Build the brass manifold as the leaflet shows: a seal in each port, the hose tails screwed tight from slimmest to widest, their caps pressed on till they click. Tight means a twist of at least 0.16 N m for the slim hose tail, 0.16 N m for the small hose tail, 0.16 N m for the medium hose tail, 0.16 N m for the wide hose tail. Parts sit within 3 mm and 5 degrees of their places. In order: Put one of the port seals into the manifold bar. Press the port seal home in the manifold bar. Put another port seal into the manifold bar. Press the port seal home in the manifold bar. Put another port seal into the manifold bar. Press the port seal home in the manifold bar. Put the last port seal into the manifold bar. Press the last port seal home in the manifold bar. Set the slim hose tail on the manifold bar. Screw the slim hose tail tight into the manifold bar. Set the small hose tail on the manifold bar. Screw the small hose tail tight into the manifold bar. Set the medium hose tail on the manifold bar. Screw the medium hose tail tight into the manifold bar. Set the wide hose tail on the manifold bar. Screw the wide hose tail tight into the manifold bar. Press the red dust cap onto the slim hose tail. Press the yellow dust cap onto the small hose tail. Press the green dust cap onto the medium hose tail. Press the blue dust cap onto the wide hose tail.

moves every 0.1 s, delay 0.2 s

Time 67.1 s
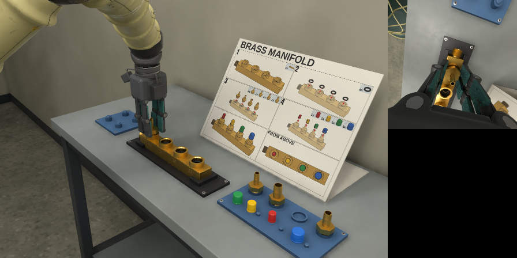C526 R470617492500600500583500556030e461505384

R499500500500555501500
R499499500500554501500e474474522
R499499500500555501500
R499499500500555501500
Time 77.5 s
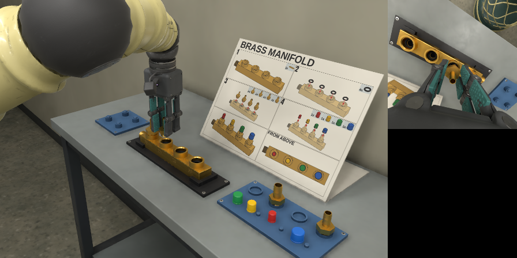C526 R480610480500600500421500561030e468521364

R499515501
R500511500500504500500
R499505500500522500500
R498504500500542501500e495490505
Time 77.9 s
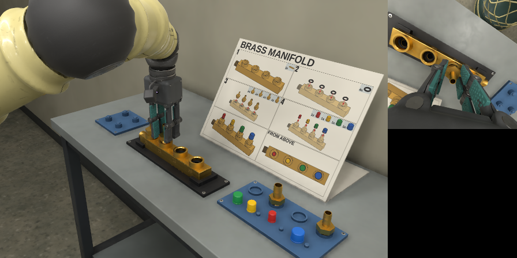C526 R480615481501600500421500561030e469522365

R498504500501551502500
R498504500501552502500
R498504500501554502500e490481510
R498504500500556501500e489480511
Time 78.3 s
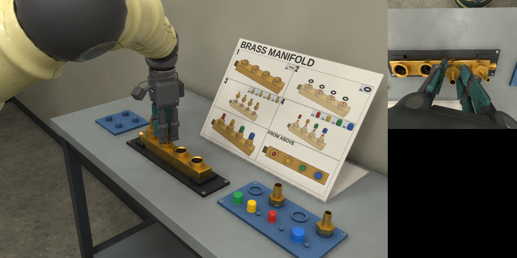C526 R480615481500600501470499595030e467517367

R498504501500556501500e488479513
R498504501501556502500e486478515
R498504501501556502500e485476516
R498504501501556501500e483476518
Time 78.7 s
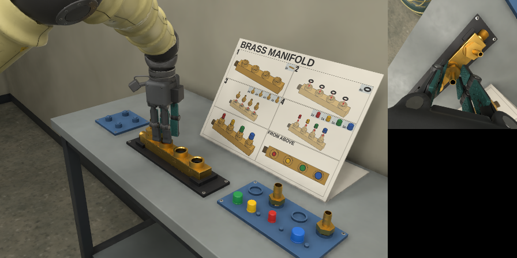C526 R480615480501600500550500586030e462508371

R499503502501556501500e481475521
R499503502501555501500
R499503502501556501500
R499503502501556501500e476475528
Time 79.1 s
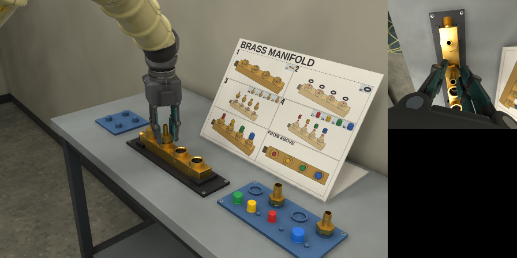C526 R480616480500600500595500531030e454497378

R499503502501555501500
R499503502501556501500
R499503502501556501500e472479535
R500503502501556501500
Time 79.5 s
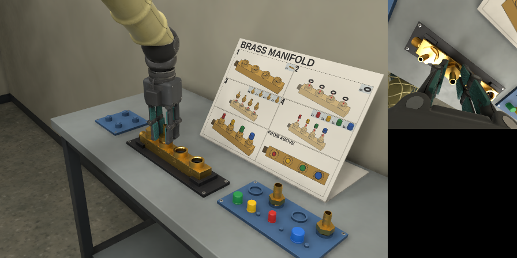C526 R480616480500600500587500450030e443486390

R500503502501556501500
R500503502501556501500e471486539
R500503502500556501500
R500503501501556501500
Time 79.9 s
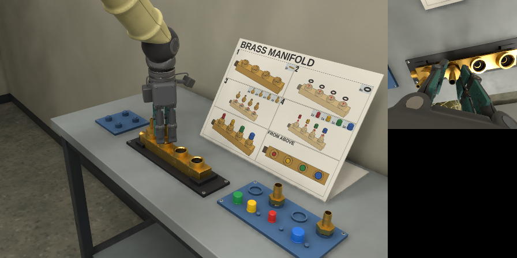C526 R479616480500600500510500400030e430477405

R500502501501555500500e471493540
R499502501500555500500
R499502501500556501500
R499503501501556501500e471502542
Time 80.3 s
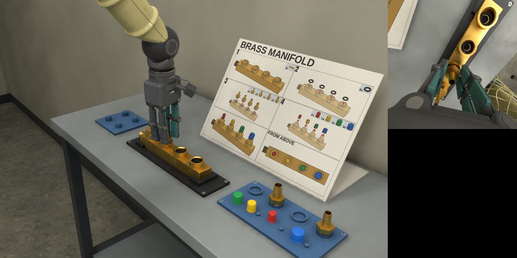C526 R480616480500600500433500426030e417472422

R499503501500555500500e473505541
R499503500500556501500
R499503500500556501500
R499503500500554501500
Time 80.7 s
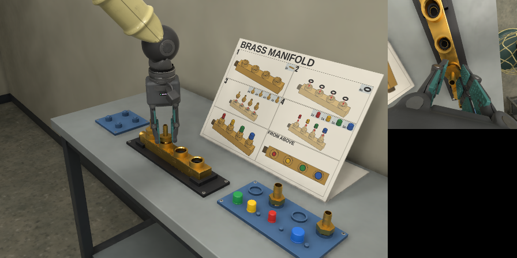C526 R480616481500600500400500500030e404473439

R498502500500536500500
R498502500500515500500
hold
hold
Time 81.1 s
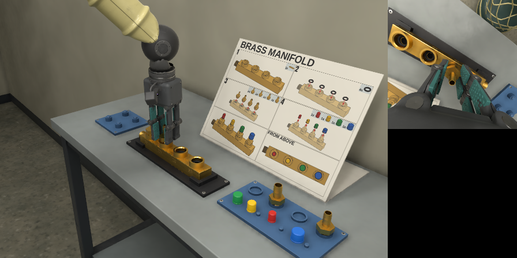C526 R480616481501600501419500558030e394477455

R498503500500500501514
R498503500500500501511
hold
R500499501
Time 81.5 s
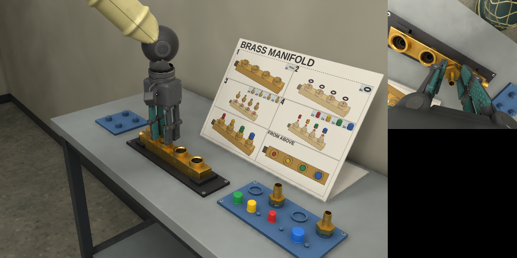C526 R480617480500600500421500561041e393477456

R500499501500491500500
R500499500499470499500e515492477
R501500499499453499500
R500500499500446500500
